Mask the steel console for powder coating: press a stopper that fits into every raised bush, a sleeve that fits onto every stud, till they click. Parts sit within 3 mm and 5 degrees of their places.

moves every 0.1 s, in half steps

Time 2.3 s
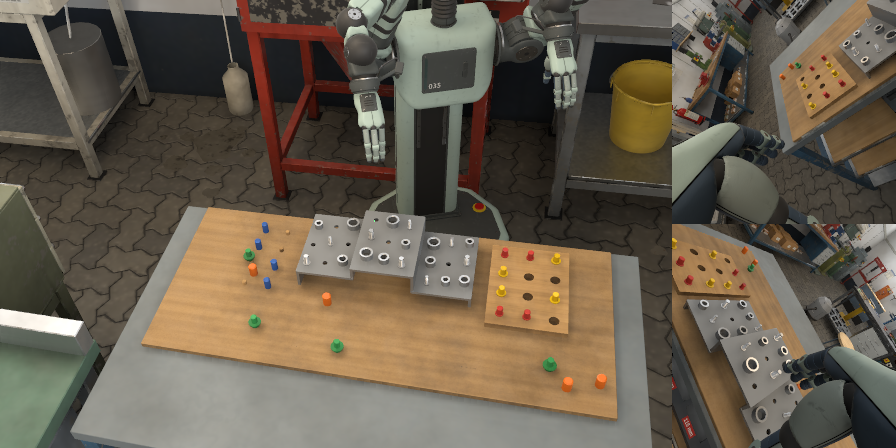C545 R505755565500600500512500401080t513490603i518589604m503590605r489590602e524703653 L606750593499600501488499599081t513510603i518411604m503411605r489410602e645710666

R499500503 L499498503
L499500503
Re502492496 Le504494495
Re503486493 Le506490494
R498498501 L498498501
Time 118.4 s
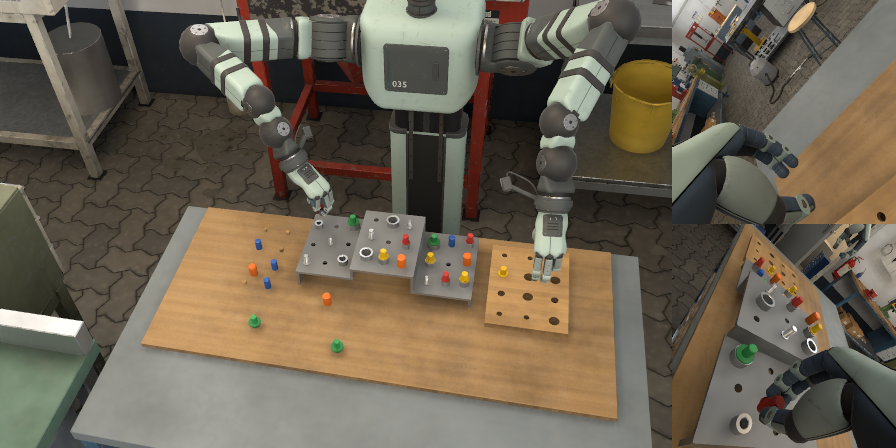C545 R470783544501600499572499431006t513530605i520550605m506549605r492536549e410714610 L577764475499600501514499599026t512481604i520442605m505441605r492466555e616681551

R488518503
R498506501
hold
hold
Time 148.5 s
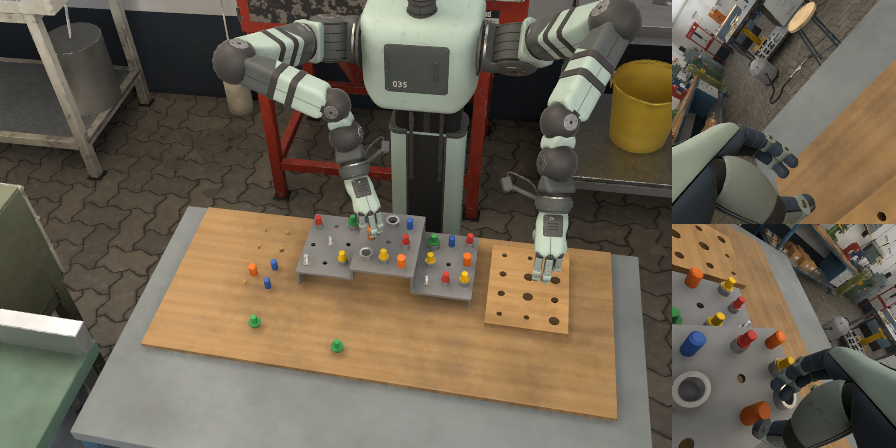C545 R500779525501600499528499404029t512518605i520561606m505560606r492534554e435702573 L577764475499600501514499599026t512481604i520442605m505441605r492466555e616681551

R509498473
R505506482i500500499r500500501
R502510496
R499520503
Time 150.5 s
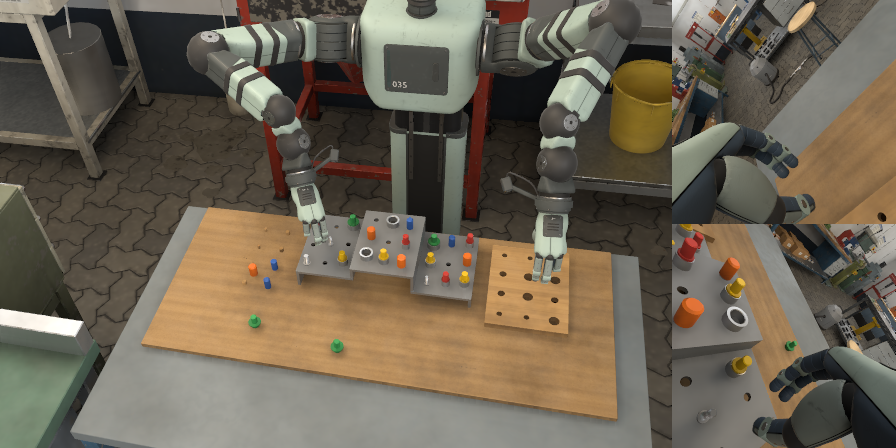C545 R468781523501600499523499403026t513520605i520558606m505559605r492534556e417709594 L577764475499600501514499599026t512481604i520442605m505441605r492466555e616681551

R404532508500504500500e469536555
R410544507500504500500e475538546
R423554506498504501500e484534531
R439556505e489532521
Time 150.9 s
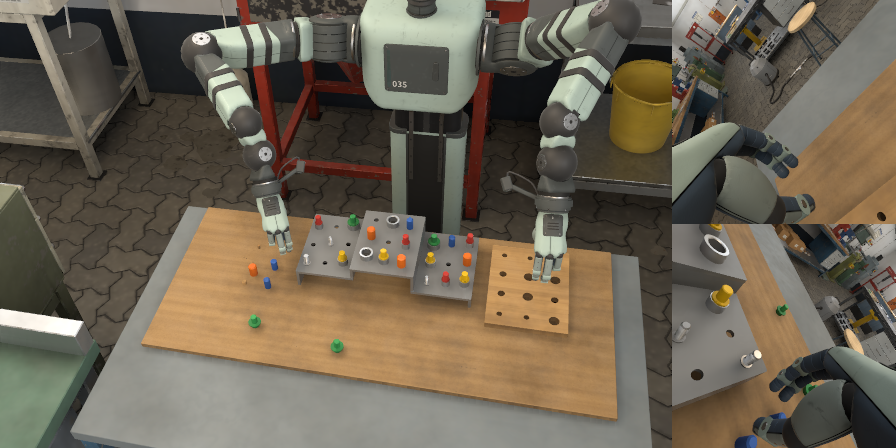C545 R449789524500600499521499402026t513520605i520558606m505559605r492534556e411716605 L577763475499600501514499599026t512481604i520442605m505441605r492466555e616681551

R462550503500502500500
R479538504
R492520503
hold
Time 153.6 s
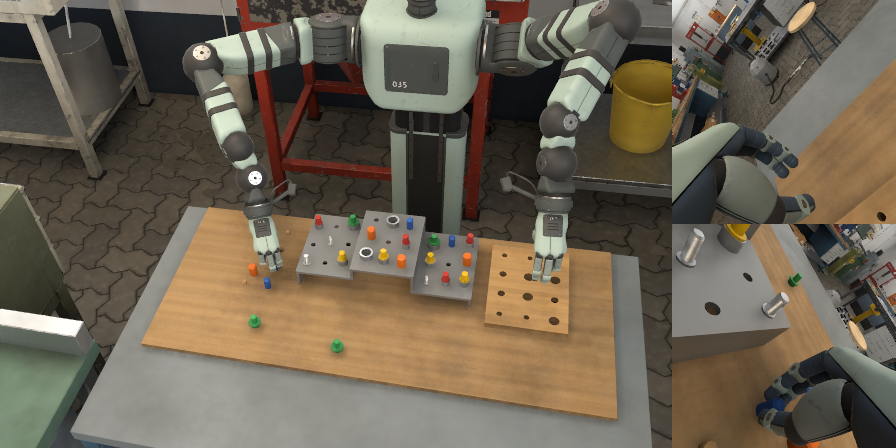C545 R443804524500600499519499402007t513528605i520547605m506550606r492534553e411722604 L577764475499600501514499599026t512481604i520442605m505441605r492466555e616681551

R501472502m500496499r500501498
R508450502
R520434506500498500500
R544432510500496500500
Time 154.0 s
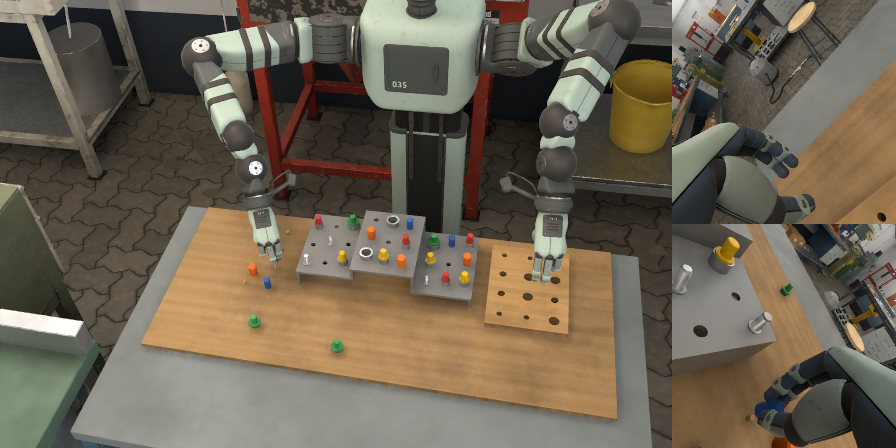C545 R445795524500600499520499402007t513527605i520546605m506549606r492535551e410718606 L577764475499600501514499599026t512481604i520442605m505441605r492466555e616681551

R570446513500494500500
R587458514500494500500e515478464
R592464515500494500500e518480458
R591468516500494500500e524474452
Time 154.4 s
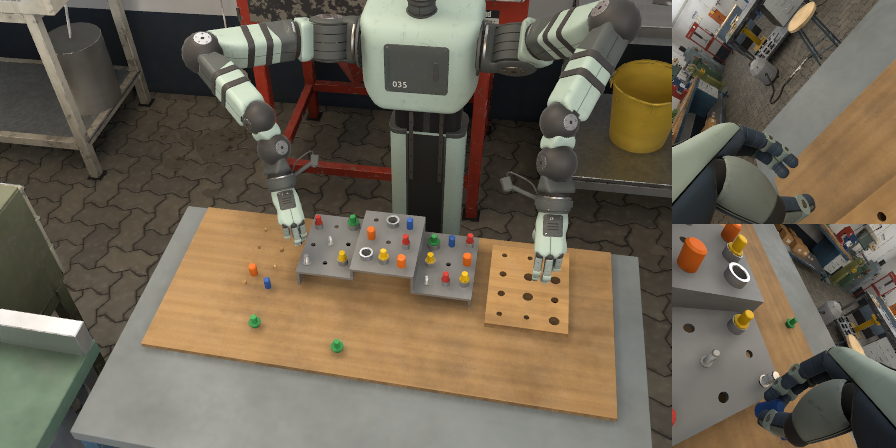C545 R461786527500600499524499403007t513527605i520546605m506549606r492535551e413713601 L577764475499600501514499599026t512481604i520442605m505441605r492466555e616681551

R583470516500494500500e527476450
R567482512500494500500e526482455
R546502509
R525510506
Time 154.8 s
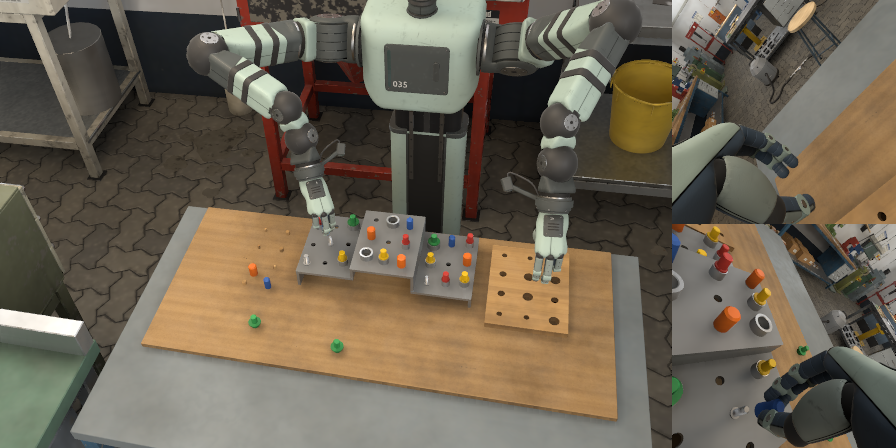C545 R476782529500600499527499404007t513527605i520546605m506549606r492535551e417709592 L577764475499600501514499599026t512481604i520442605m505441605r492466555e616681551

R510508505502498499500
hold
hold
hold
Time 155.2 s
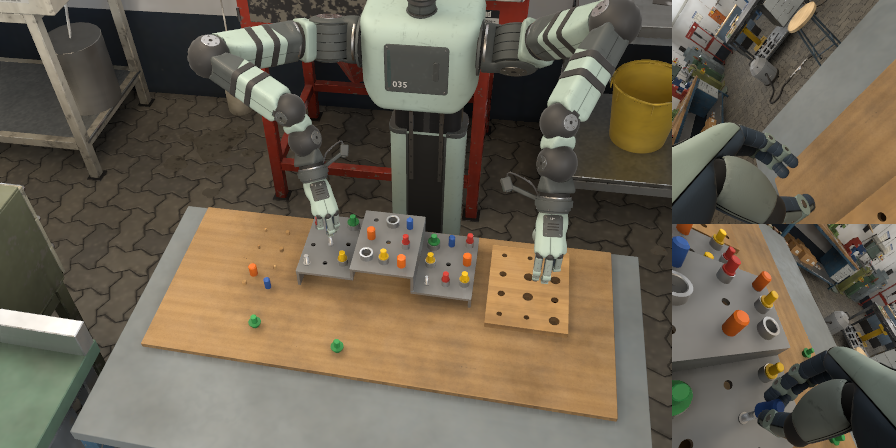C545 R477784529500600500528500404007t513527605i520546605m506549606r492535551e418710591 L577764475499600501514499599026t512481604i520442605m505441605r492466555e616681551

R501498502
R501498502498500501500
R501502502498500508500t500506498i500499499m499497498
R499504503497500514500
R501506502497500511500
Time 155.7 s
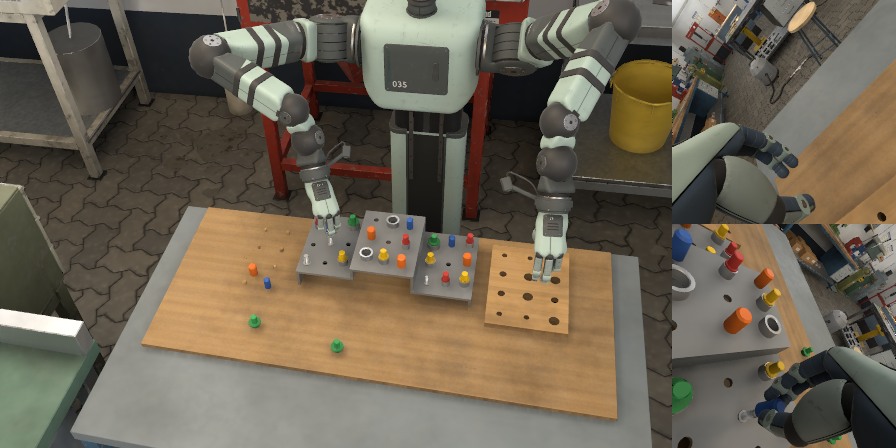C545 R477784529495600499528500404007t513528604i520547605m505549605r492535551e419709589 L577764475499600501514499599026t512481604i520442605m505441605r492466555e616681551

R501508502
R499512503t500504499i500498500
R498514504r500500499
R499518503i499497499
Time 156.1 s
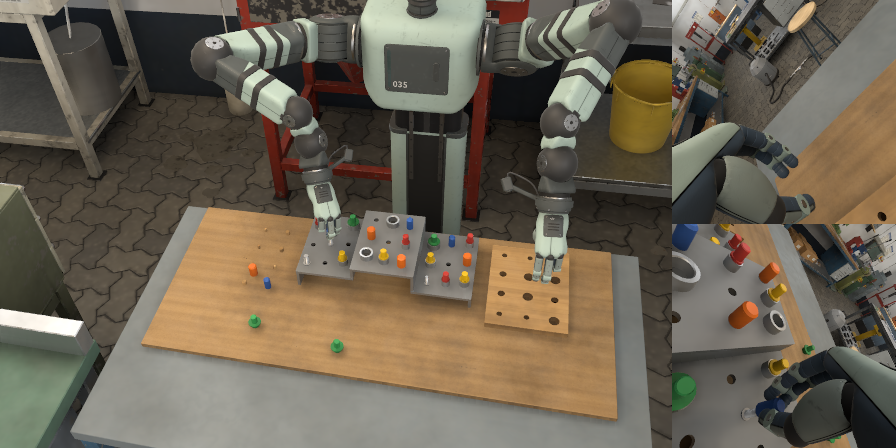C545 R477786529493600498528500404007t513528604i520547606m505549605r492535551e420709588 L577764475499600501514499599026t512481604i520442605m505441605r492466555e616681551

R499522503t500505499
R501520502
R501514502
hold
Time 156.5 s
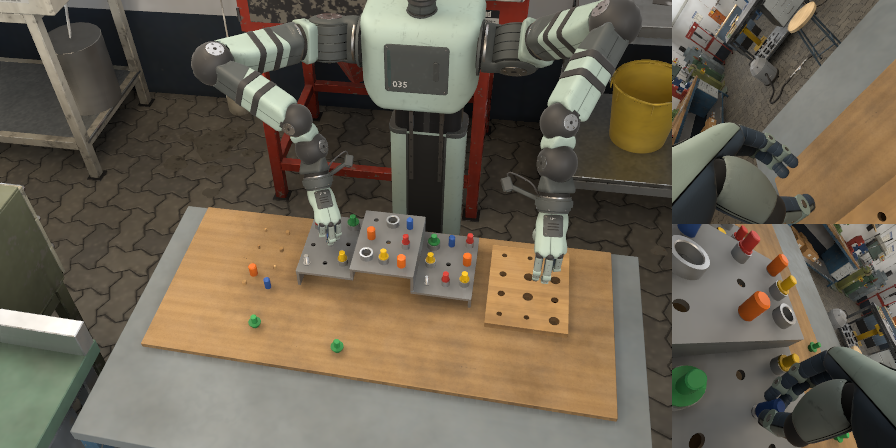C545 R477791529493600498528500404007t512528604i520546605m505549605r492535550e420712587 L577764475499600501514499599026t512481604i520442605m505441605r492466555e616681551

hold
hold
Rt500503500i500499500m500498500
R500500500t500499500i500499500m500499500
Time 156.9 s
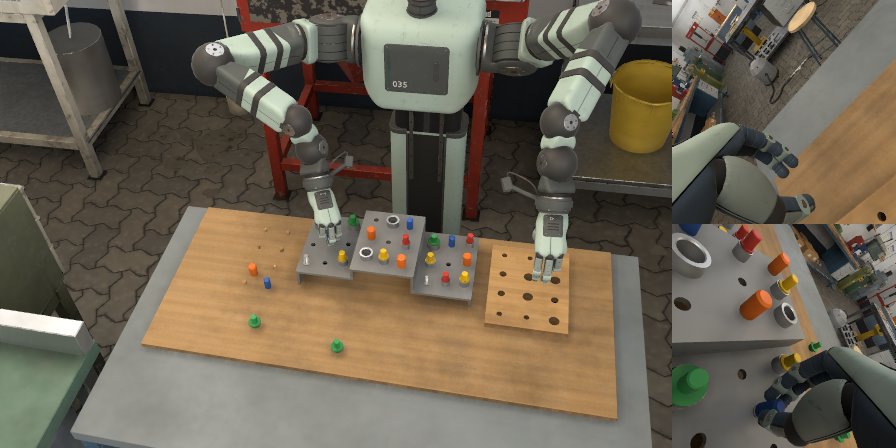C545 R477791529493600498528500404008t512527605i520546605m505549606r492535550e420712587 L577764475499600501514499599026t512481604i520442605m505441605r492466555e616681551

Ri500501500m500501500
hold
Rt500500499i500502500m500502500
R499496503t500499500i500502500m500502500
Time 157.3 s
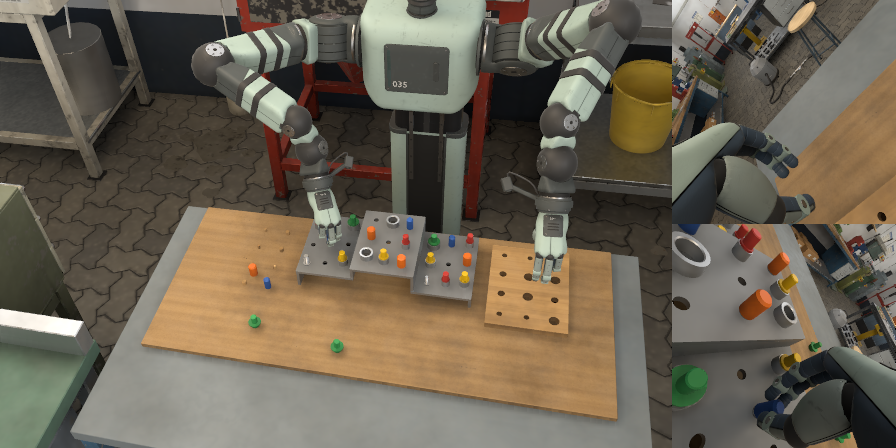C545 R477791529493600498528500404011t512526604i520548605m505550605r492535550e420712587 L577764475499600501514499599026t512481604i520442605m505441605r492466555e616681551

R499484503t500495500i500506500m500505500
R501472502t500492500i500510500m500507500r500499503
R502472496500500493500t500495500r500499504
R503480489501500487500t500498500i500506500m500504500r500499504
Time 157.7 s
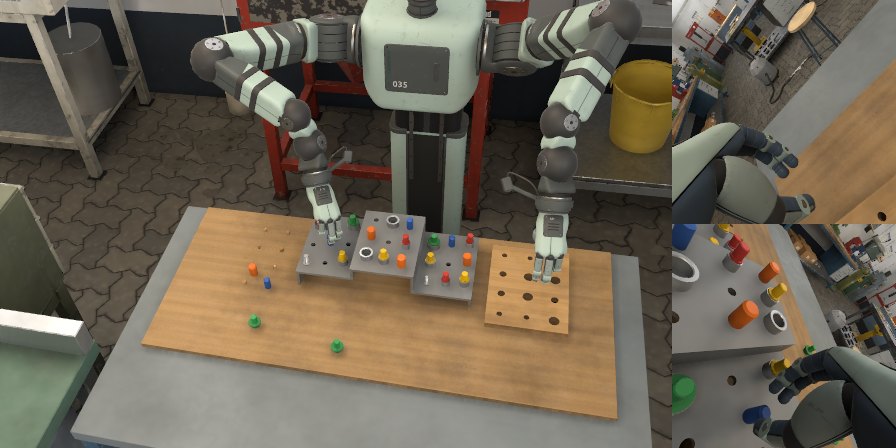C545 R477787528497600498528499404025t512520604i520557605m505557605r492534553e420710588 L577764475499600501514499599026t512481604i520442605m505441605r492466555e616681551

R503490482501500490500r500500503
R505498478
R505504485
R503510493
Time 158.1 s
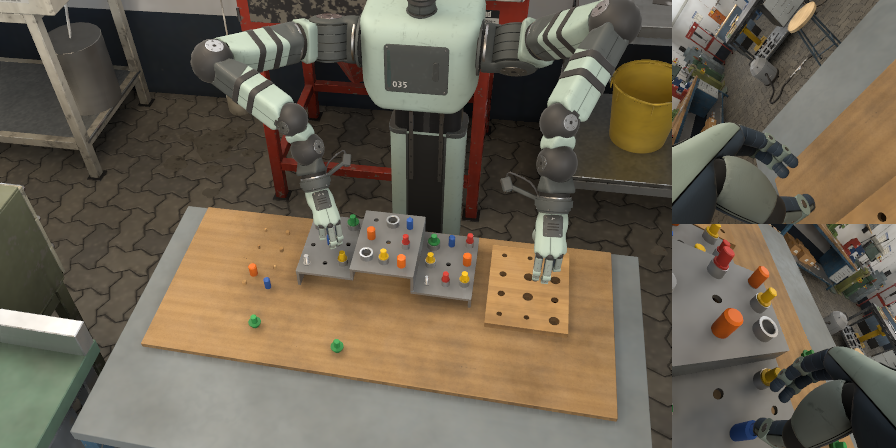C545 R478786524499600499528499404026t512520604i520558605m505558605r492534555e420710587 L577764475499600501514499599026t512481604i520442605m505441605r492466555e616681551

R501520502
R499526506
R497528507e498522497
Re498524497
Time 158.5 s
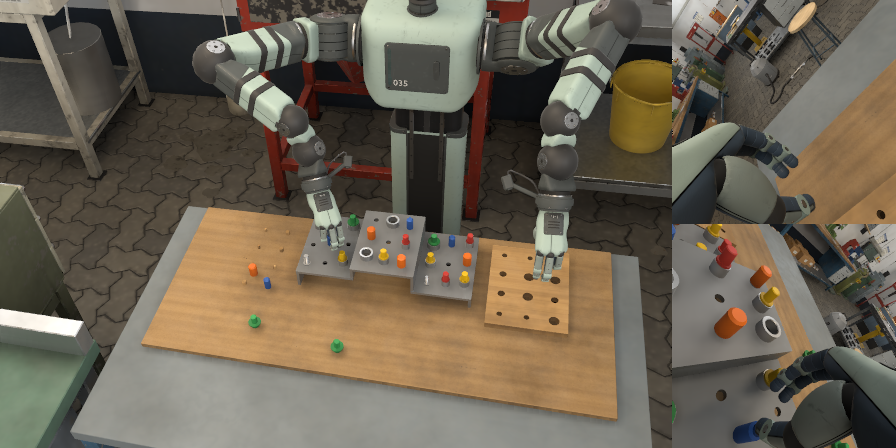C545 R478787524500600498528498404025t511520604i520558605m505558605r492534555e420711586 L577763476499600501514500599026t512481604i520442605m505441605r492466555e616681551

Rt502500501
hold
R496520505t502499501i500502500m500502500
R496500505t502499501
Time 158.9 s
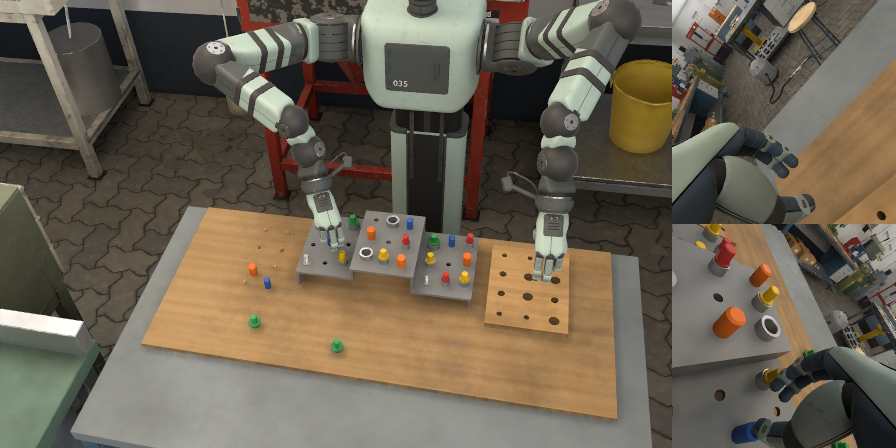C545 R478787524499600499528499404027t512520604i520559605m505559605r492534555e420712586 L577764475499600501514499599026t512481604i520442605m505441605r492466555e616681550

R492478505499502498500
R468466501499508498500t502497501
R441468499497516499500t500499500
R419484499498522501500
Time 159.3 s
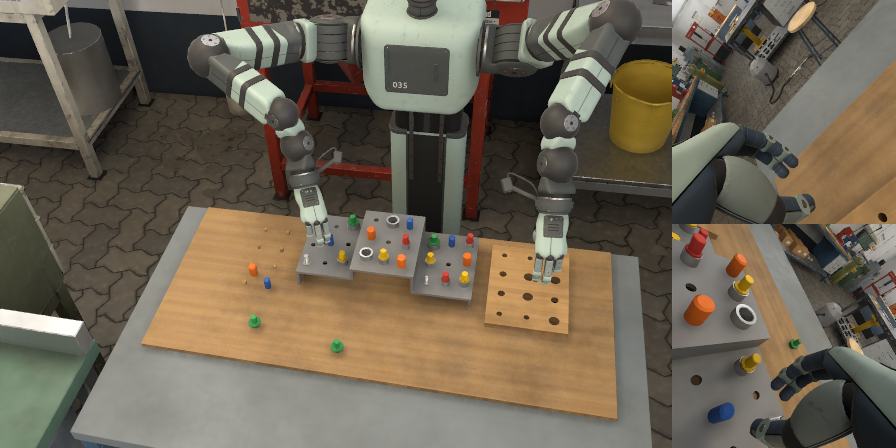C545 R470782524500600499520499402030t514518605i520560605m505560605r492534555e418710591 L577764475499600501514499599026t512481604i520442605m505441605r492466555e616681551

R408498496500526500500t499500499
R403514492500526500500
R405526491500526500500
R409536494500526500500e483530529
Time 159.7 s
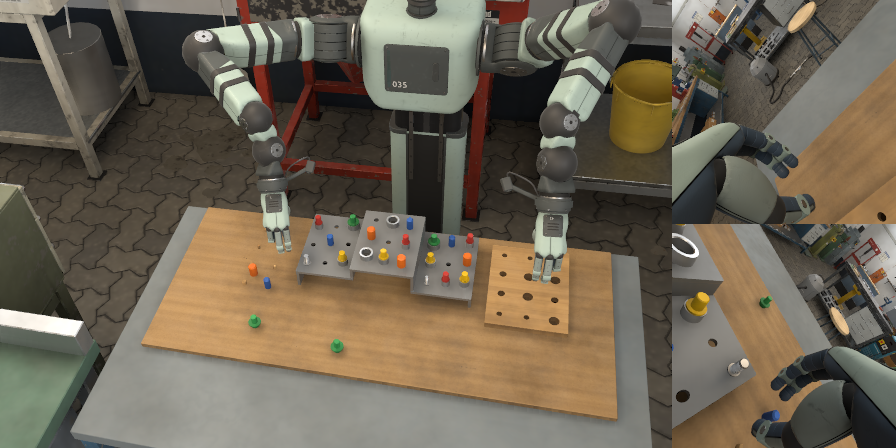C545 R450786522500600499502499400029t513518604i520560605m505560605r492534555e413712600 L577764475499600501514499599026t512481604i520442605m505441605r492466555e616681551

R413538493500524500500
R421538495498522501500
R431538496498518501500
R452536499500514500500
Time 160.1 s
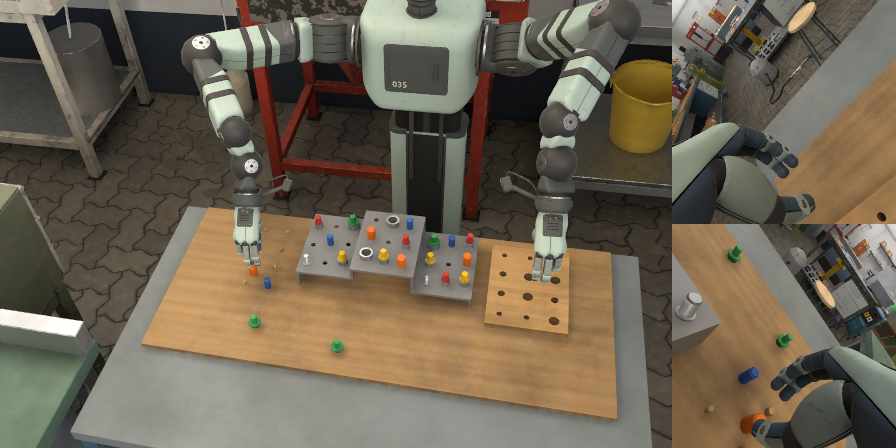C545 R434794521500600499487499401030t513518604i520560605m505560605r492534555e411717604 L577764475499600501514499599026t512481604i520442605m505441605r492466555e616681551

R474530500500508500500
R491518501
hold
hold
hold
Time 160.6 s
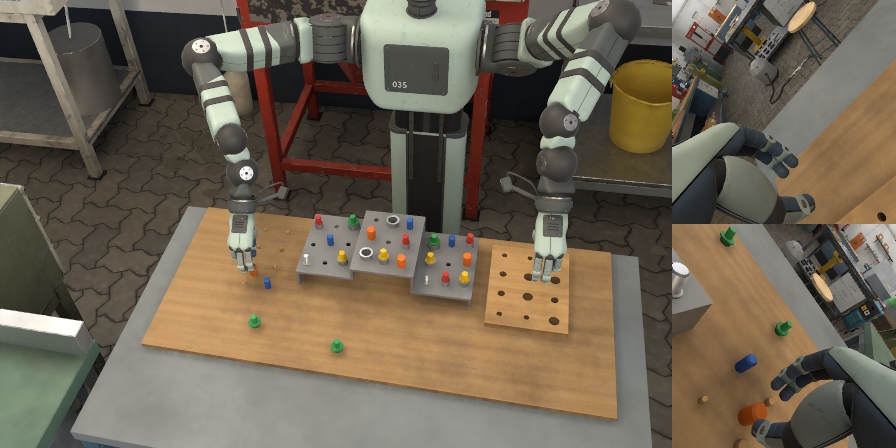C545 R431798521500600499485499401030t513518604i520560605m505560605r492534555e411719604 L577764475499600501514499599026t512481604i520442605m505441605r492466555e616681551

hold
R501518502t500501500i500499500m500498500
R500534504t500504500i500495500m500495500
R500532504m500495500
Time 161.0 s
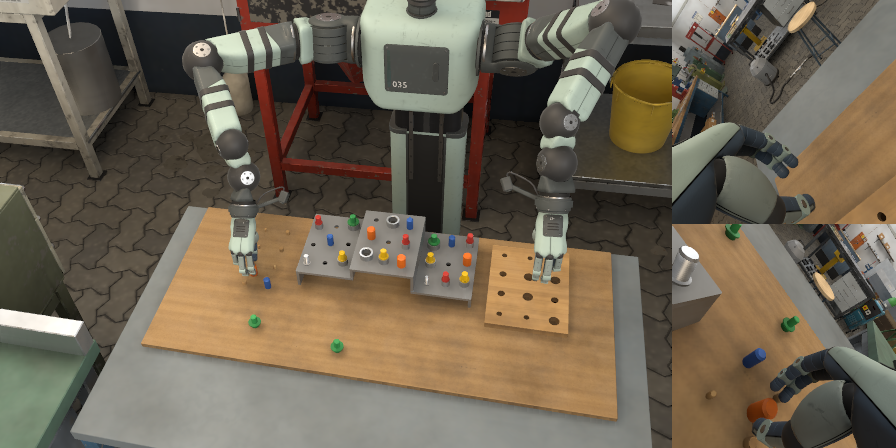C545 R431802521500600499485499401025t513520604i520558605m505557606r492534555e411720604 L577764475499600501514499599026t512481604i520442605m505441605r492466555e616681551

R501518502t499504500i500495500m500494500
R501508502t499503500i500495500m500494500
R501504502t500503500i500495500m500494500
Rt500503500i500495500m500494499
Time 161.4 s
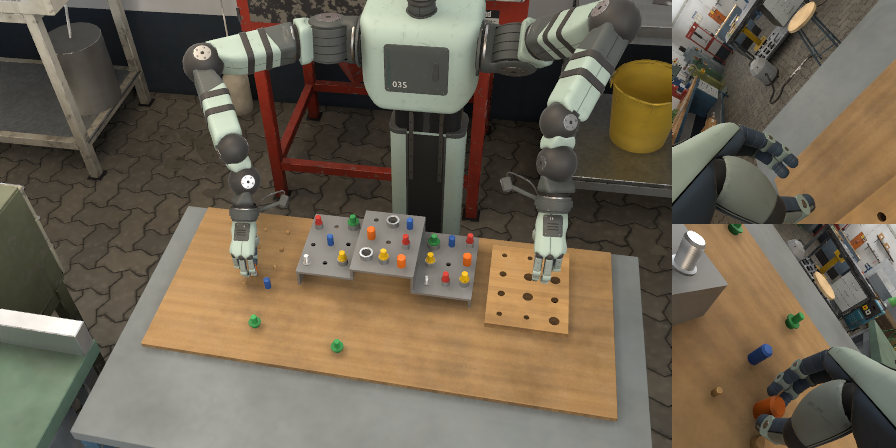C545 R431804521500600499485499401015t513523604i520552605m505550606r492534555e411721603 L577764475499600501514499599026t512481604i520442605m505441605r492466555e616681551

Rt500503500i500495500m500494499
Rt500499500i500495500m500499500
Ri500495500
Rt500504499i499499499m500498499
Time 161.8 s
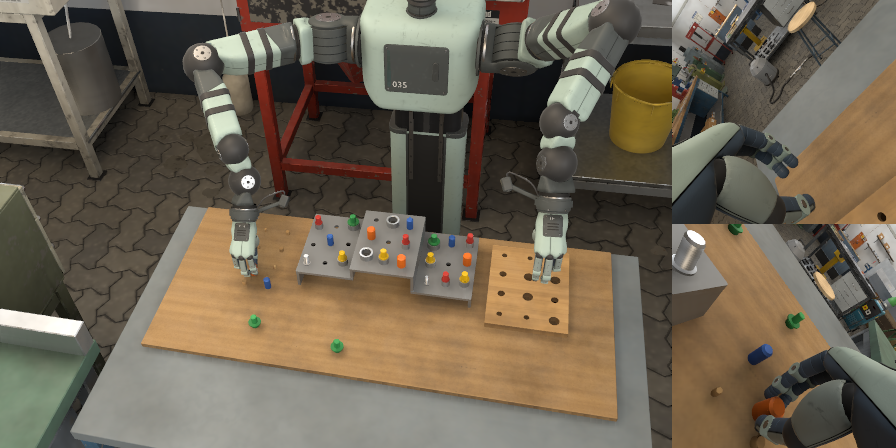C545 R431804521500600499485499401013t512522604i520547606m505549606r492534555e411721603 L577764475499600501514499599026t512481604i520442605m505441605r492466555e616681551

Rt501508499i499499499m500497499r500500498
Rt501506499i499500499
Rr500500497
R501488502i500497499
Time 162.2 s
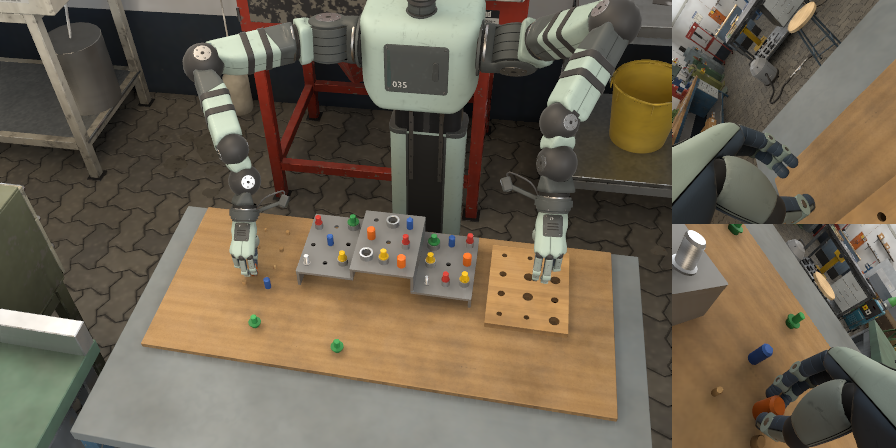C545 R431804521500600499485499401012t513524604i520549605m505548606r492534553e411721603 L577764475499600501514499599026t512481604i520442605m505441605r492466555e616681551

R501472502t500504499r500501498
R507452500
R519434500
R540432496e508474486
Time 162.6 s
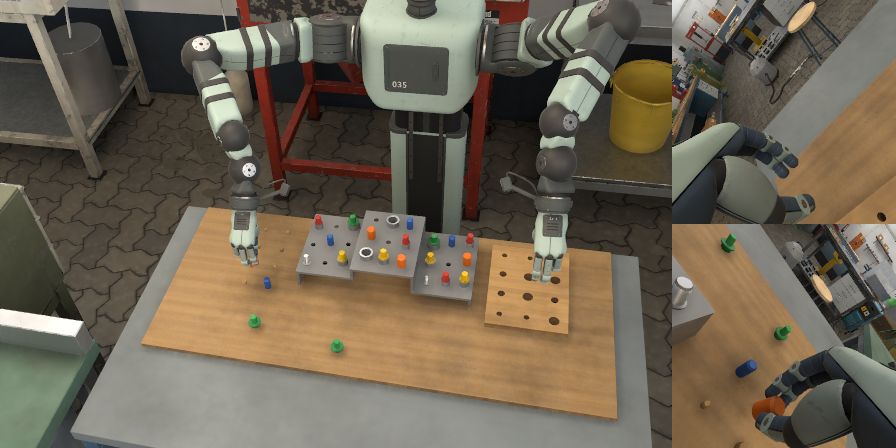C545 R434794521500600499485499401012t513524604i520548605m505548606r492535551e411718604 L577764475499600501514499599026t512481604i520442605m505441605r492466555e616681551

R565444490e515478464
R582458488
R590462486
R587466488
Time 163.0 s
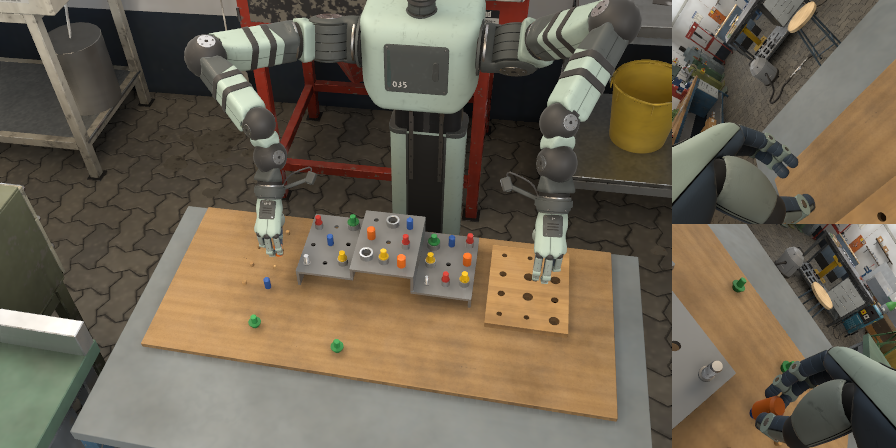C545 R451785518500600499485499401012t513524604i520548605m505548606r492535551e415712596 L577764475499600501514499599026t512481604i520442605m505441605r492466555e616681551

R581468489
R564482493
R546500495
R525510498
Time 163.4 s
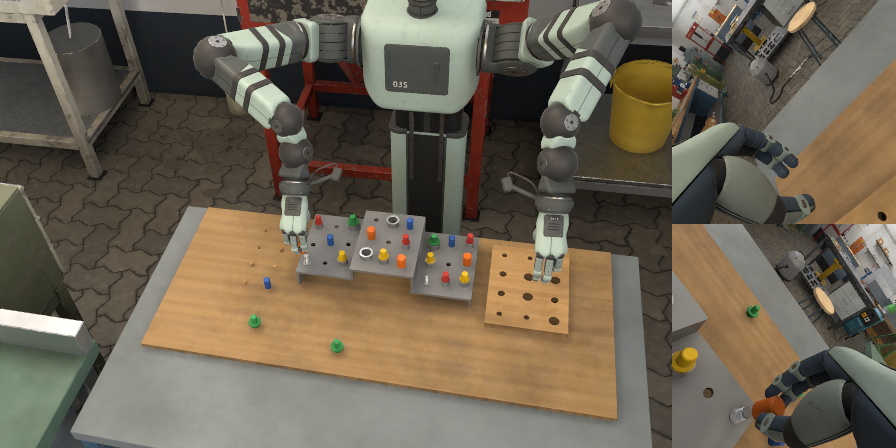C545 R463783516500600499485499401012t513524604i520548605m505548606r492535551e422707585 L577764475499600501514499599026t512481604i520442605m505441605r492466555e616681551

hold
hold
hold
hold
hold
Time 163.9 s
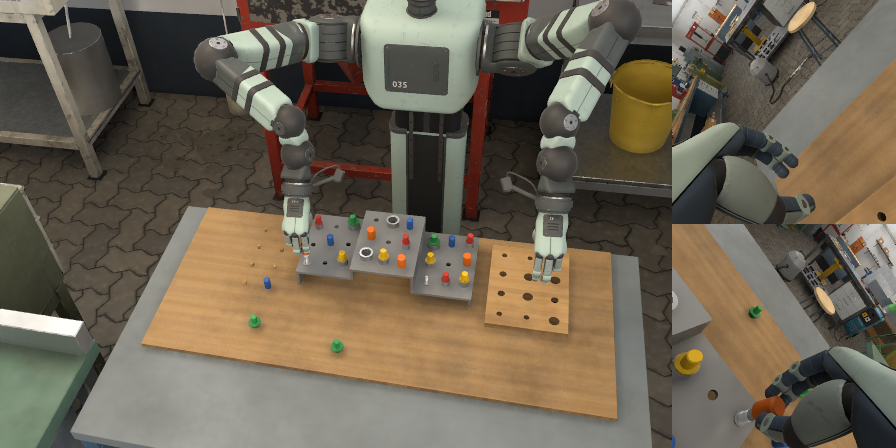C545 R463783516500600499485499401012t513524604i520548605m505548606r492535551e423708584 L577764475499600501514499599026t512481604i520442605m505441605r492466555e616681551

Rt499505499i499498500
R499500503
hold
R499500503
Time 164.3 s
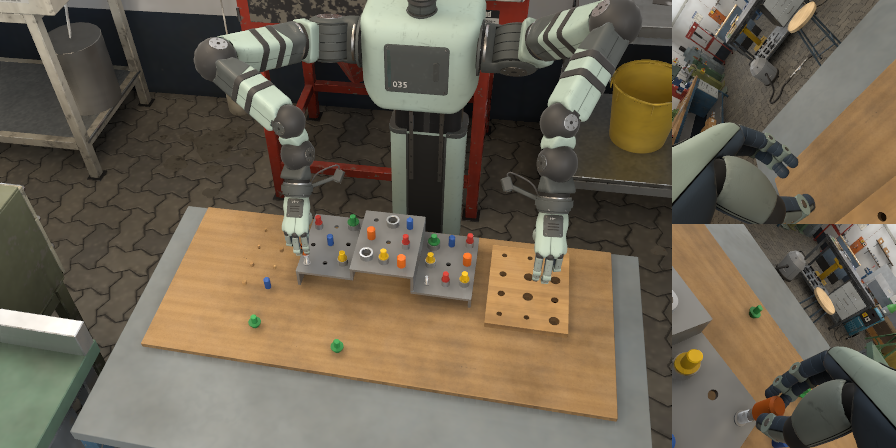C545 R463783516500600499485499401012t512524604i520549606m505548606r492535551e423708584 L577764475499600501514499599026t512481604i520442605m505441605r492466555e616681551

hold
hold
R499506503499500498500
R499512503496500498500
R498516504
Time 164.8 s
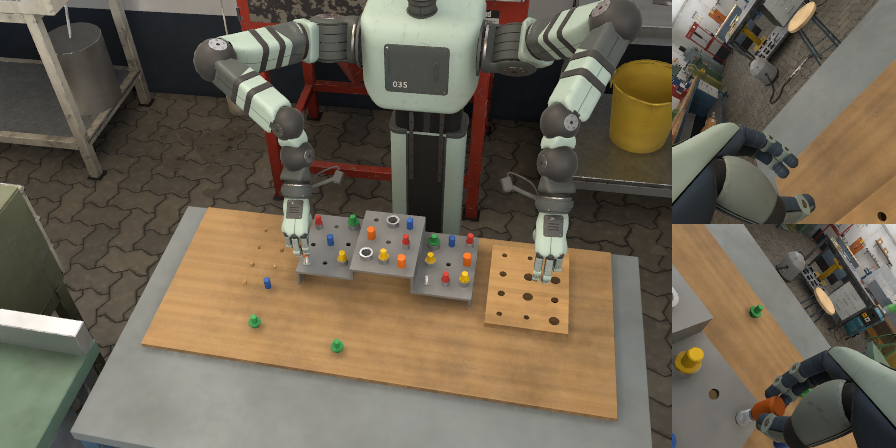C545 R463784516501600499485499401012t512524604i520549606m505548606r492535551e422709585 L577764475499600501514499599026t512481604i520442605m505441605r492466555e616681551

R499516503
R499520503e498518497
R501522502e498520497
R501520502
